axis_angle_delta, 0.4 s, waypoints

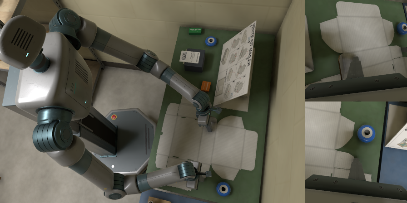R 583 -365 16, 25 -7 -97, -26 -97 1, 0. L 654 -101 18, 16 -35 -92, -28 -91 30, 0. Camera 573 -472 1483, -15 36 -92, 98 -3 -17

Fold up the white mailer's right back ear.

right position: 0.2 0.6 1.8; rotation: 0.96 -0.25 0.10 4.1; gripper: 0.0
left position: -0.1 0.0 -0.8; rotation: 0.39 0.72 0.58 0.1
